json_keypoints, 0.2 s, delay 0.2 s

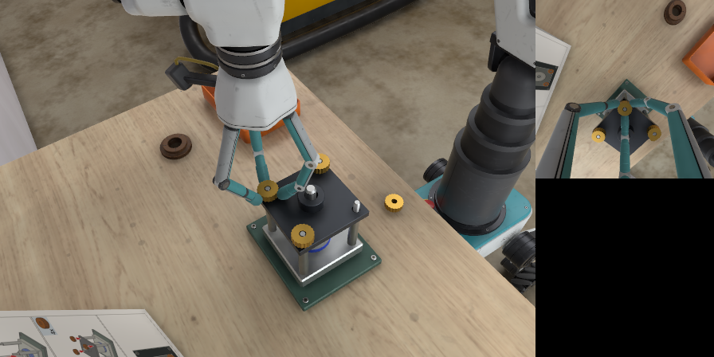R 605 55 125, 0 0 -100, -98 -22 0, 22, tips 0 -17 199, 15 8 199, -15 9 199. Camera 750 373 594, -26 -56 -79, -86 51 -8
{"arm": {"points": [605.0, 55.0, 245.0, 625.5, 59.8, 124.9, 584.1, 50.7, 125.0], "thumb": [0.0, -17.4, 199.0], "index": [15.5, 8.3, 199.1], "middle": [-15.4, 9.2, 199.4]}}

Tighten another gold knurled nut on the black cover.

{"arm": {"points": [604.5, 55.1, 244.9, 617.6, 53.7, 124.8, 590.8, 57.1, 124.9], "thumb": [0.0, -1.8, 194.5], "index": [-5.9, -0.1, 190.2], "middle": [4.0, -5.6, 191.3]}}
